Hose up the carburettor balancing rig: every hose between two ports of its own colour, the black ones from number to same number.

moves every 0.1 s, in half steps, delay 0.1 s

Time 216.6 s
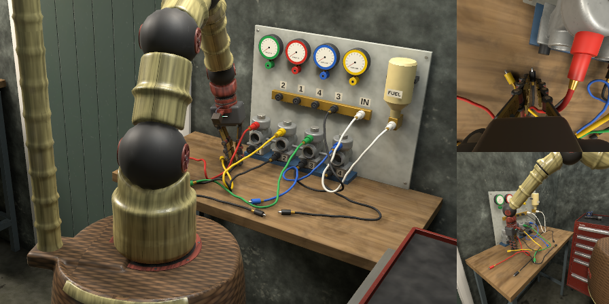C523 R514680657518598500593483467013e486544577

R508478506494514485500
R506474509490520478500
R506476507489524474500
R506478509489522472500
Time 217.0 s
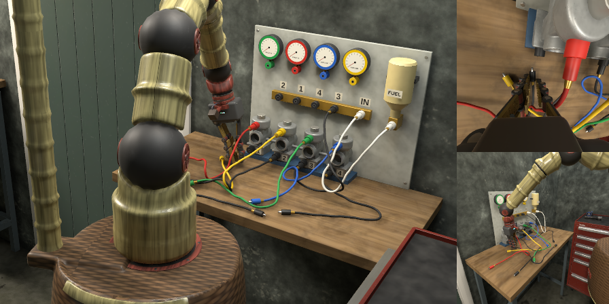C523 R515678658524597496589476462013e484546579

R508478508490520476500
R508484508493512487500
R510492506
R509496502500500500500
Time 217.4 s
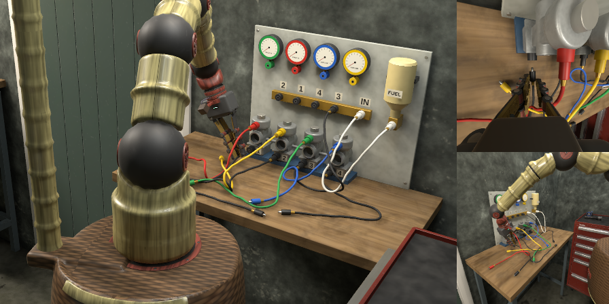C523 R516674661539591484577458452013e480551585

R504496501
hold
hold
hold
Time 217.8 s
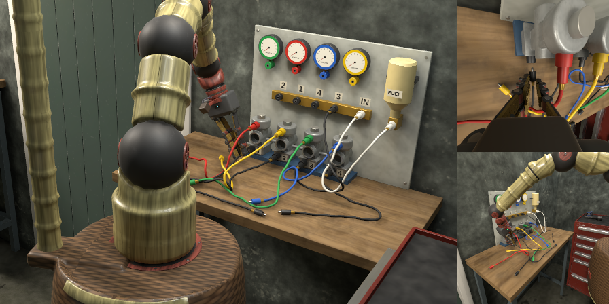C523 R517674661539591483577458452013e480552585

hold
hold
hold
hold
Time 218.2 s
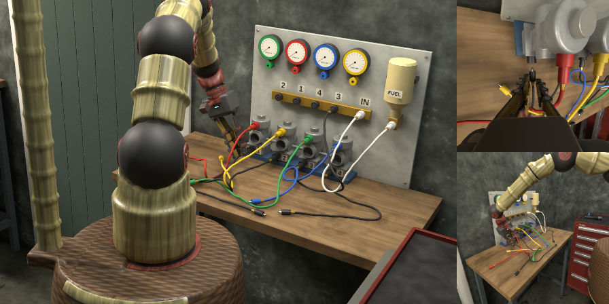C523 R517674661539591483577458452013e480552585

hold
hold
R504498501500502500500
R506498507498506501500
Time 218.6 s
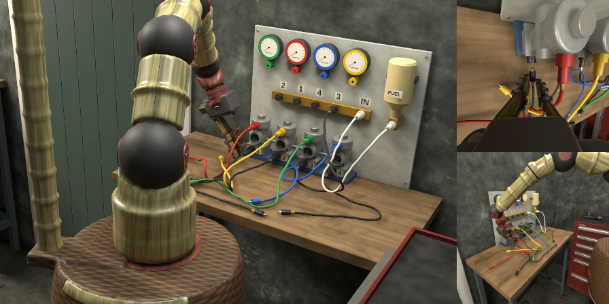C523 R517674661539591483577458452013e480552585

R509498510
R510496514
R512494515504500499500
R515490517506500498500
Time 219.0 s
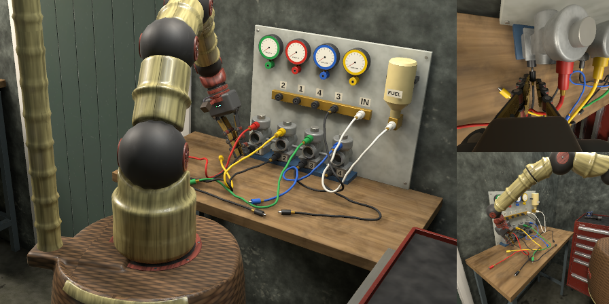C523 R518674664538590481576457451013e481555588

R516488523507498496500
R522486529509498496500
R523486531
R523484533
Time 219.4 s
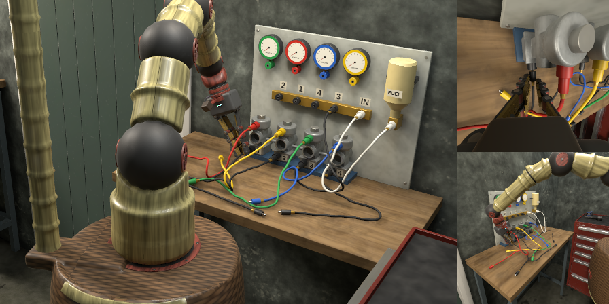C523 R518674665538590481576458450013e482557589

R523484531511498493500
hold
hold
hold
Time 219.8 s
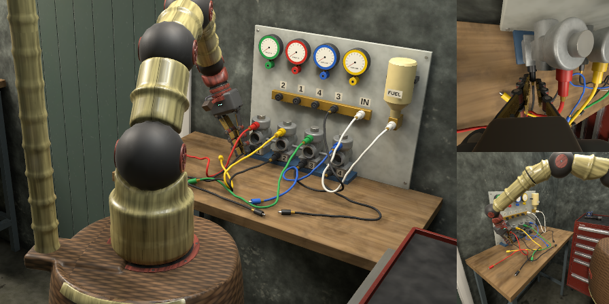C523 R519674666538590481575458449013e483558590

hold
hold
hold
R512488513505496497500
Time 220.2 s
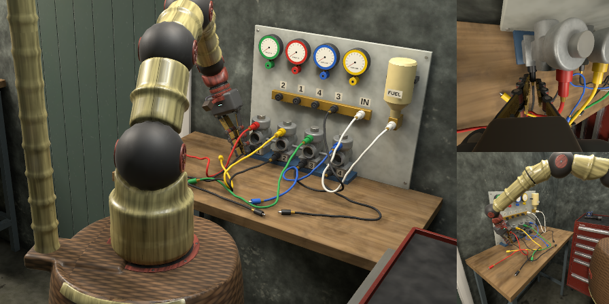C523 R519674666538590481575458449013e483558590

R505494503502496499500
R501496496502498499500
R497498490500498500500
hold
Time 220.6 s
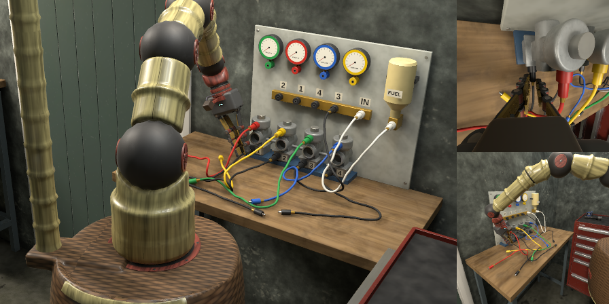C523 R519674666538591481576458450013e483557589

R499498490
hold
hold
R499494496500500500500
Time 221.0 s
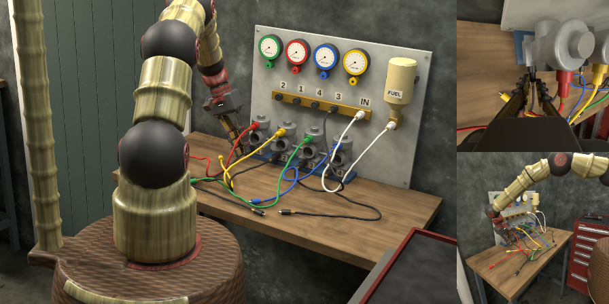C523 R519674666538591481576458451013e482556589

hold
hold
hold
R498494494500500500510
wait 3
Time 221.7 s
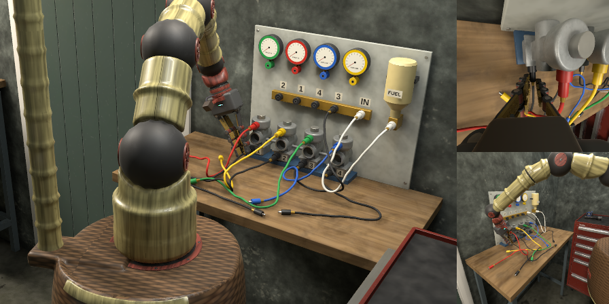C523 R519674666538590481576458451014e482556588

hold
hold
R497492497
R481472490499500502500
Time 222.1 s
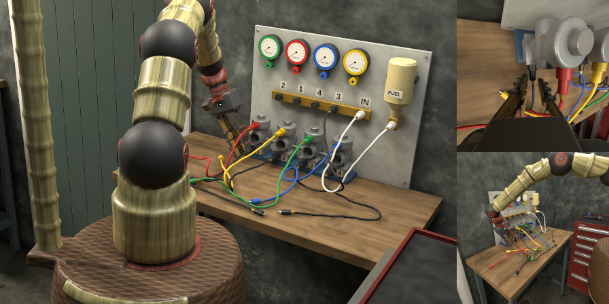C523 R519674665538590481576458451023e482556589

R463450485501490504500
R447434481503464505500
R440434476504440509503
R442442474503426512500
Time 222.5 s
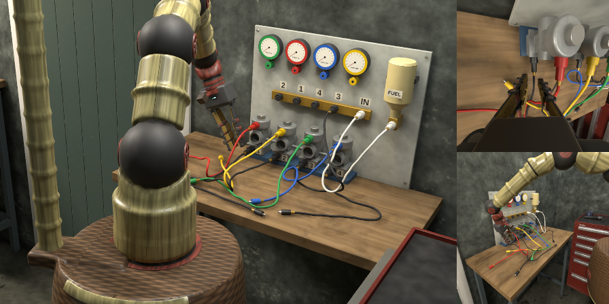C523 R512667664538591485581459458023e478547583

R449456470502422514500
R456468466500422516500
R463474460500422516500
R468482455498422515500
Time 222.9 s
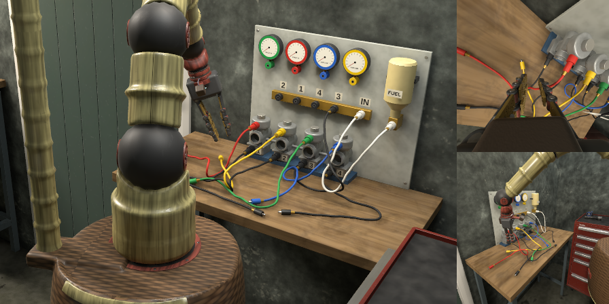C523 R501657658532594507594467505026e474531567

R469486452495420514500
R471490452493420514500
R475492451491420513500
R479494452489420513500
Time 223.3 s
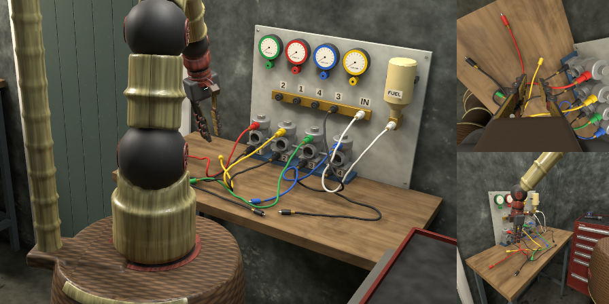C523 R494655649516597518580476555026e476521555

R479496450488420511500
R481496449488420509500
R482498445487420507500
R485500442485420506500
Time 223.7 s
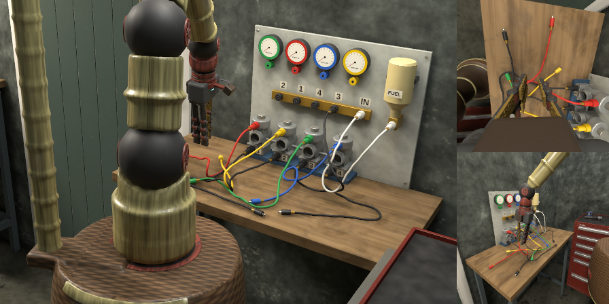C523 R490654639500599516540485591026e478517549

R492506436485420504500
R500512430486420502500
R507520432488428501500
R507532447490444501500
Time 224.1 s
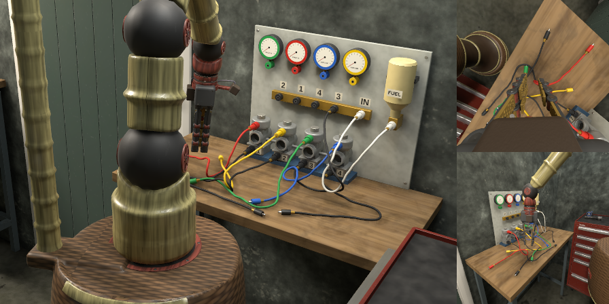C523 R487656627492600504486495599026e480517547

R503538464494466500500
R497536480496484499500
R493524489
R495512495
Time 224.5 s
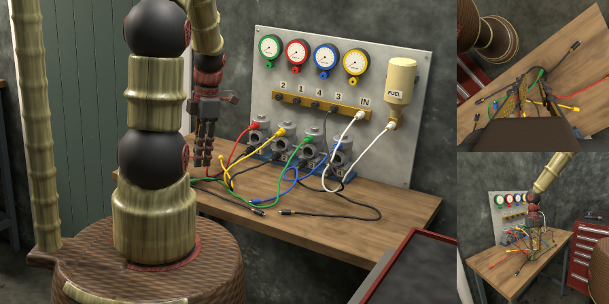C523 R488663620492600497460500591026e480519549

R497504495
hold
hold
hold
